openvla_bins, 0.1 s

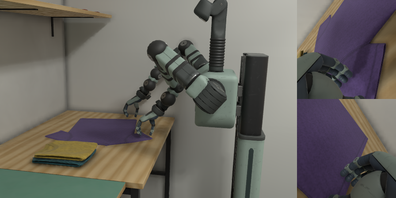R -97 92 1820, -3 98 21, -100 -4 2, 34, tips 12 16 105, 18 62 105, 4 63 105, -10 63 102. L -13 162 1531, -5 98 21, 100 6 -6, 34, tips 13 -16 104, 17 -63 105, 4 -63 105, -10 -63 102. Base. Camera 497, 2 -98 -20

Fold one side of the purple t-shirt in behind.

128 129 128 128 128 128 107 128 128 128 128 128 128 128 128 128 128 128 128 127 129 128 128 128 128 109 128 128 128 128 128 128 128 128 128 128 128 128 128 128 128
